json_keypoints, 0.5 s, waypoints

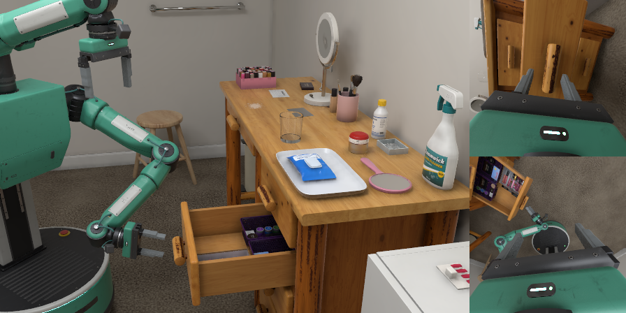R 653 -71 644, 0 0 -100, 0 -100 0, 110. L 606 105 72, 87 47 -16, -13 -9 -99, 58. Camera 1550 -824 940, -53 75 -39, 82 57 -1
{"right": {"points": [653.5, -71.0, 763.7, 653.1, -6.1, 643.6, 653.3, -136.1, 643.8]}, "left": {"points": [502.3, 48.6, 90.8, 601.2, 102.2, 33.8, 611.4, 108.8, 110.6]}}

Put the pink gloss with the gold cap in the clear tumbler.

{"right": {"points": [653.3, -70.6, 763.9, 653.1, -5.7, 643.9, 653.3, -135.7, 644.0]}, "left": {"points": [553.4, 69.8, 208.9, 635.6, 111.3, 128.1, 654.8, 127.0, 170.8]}}
